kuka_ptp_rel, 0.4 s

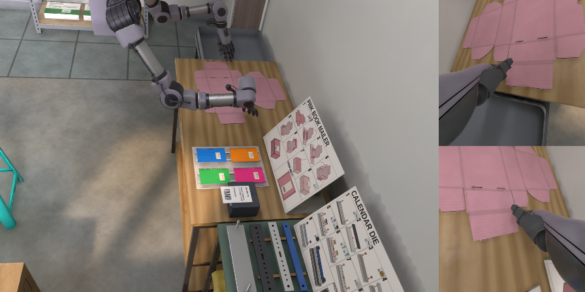R joints 29 18 71 -152 92 127, 540 -278 862, -26 -28 -92, 61 69 -38, 27, tips 55 104 75, 30 140 101, 5 153 102, -20 145 97, -44 122 85. L joints 24 21 77 -149 93 129, 513 292 861, -26 28 -93, -62 69 38, 28, tips 56 -104 74, 30 -140 101, 5 -154 102, -20 -144 97, -44 -122 85. Torso joints 493. Base. Camera 123 -1489 2039, 19 65 -73, 98 -13 14

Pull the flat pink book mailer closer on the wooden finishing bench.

R: PTP_REL {A1 0.89, A2 -0.26, A3 -1.17, A4 -0.24, A5 -0.12, A6 -0.18}
R: GRIP(27.7)
L: PTP_REL {A1 1.10, A2 -0.26, A3 -1.40, A4 -0.37, A5 -0.01, A6 -0.55}
L: GRIP(27.7)
